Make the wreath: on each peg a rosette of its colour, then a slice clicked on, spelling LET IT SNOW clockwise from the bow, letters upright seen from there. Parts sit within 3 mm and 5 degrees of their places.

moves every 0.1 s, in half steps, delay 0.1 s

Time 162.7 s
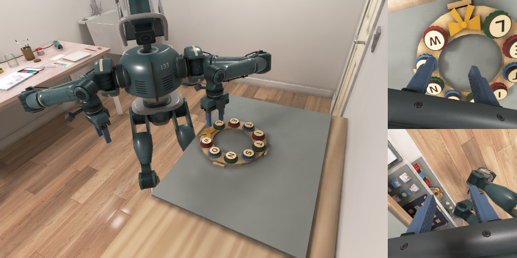C538 R402656436500600500429500570054e334620459 L515654461500600500580501559054e569616513

L512478504
hold
L500500500
hold
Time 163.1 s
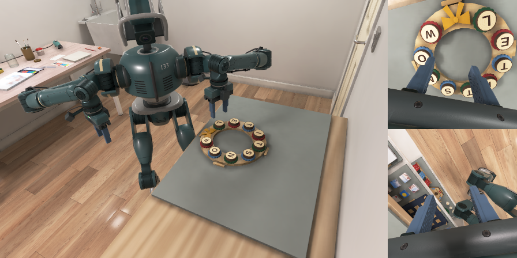C538 R402656436500600500429500570054e334620459 L517650462500600500580500559054e569615513

hold
hold
hold
hold
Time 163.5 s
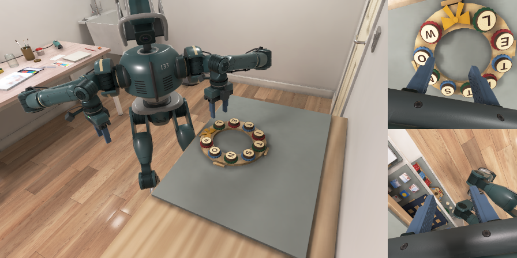C538 R402656436500600500429500570054e334620459 L517650462500600500580500559054e569615513

hold
hold
hold
hold
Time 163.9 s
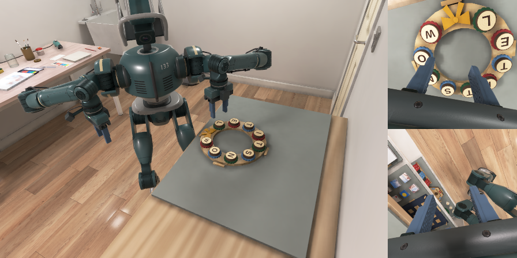C538 R402656436500600500429500570054e334620459 L517650462500600500580500559054e569615513

done
